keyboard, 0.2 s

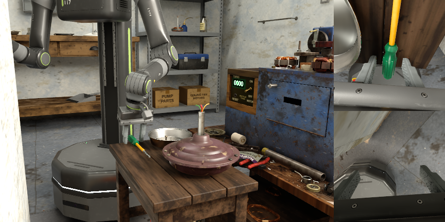R -678 154 1128, 0 100 0, -93 0 37, 110. L -115 310 995, -12 95 28, -92 0 -39, 46. Camera 778, 0 21 98, 100 0 0

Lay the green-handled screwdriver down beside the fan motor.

L> f1 x40
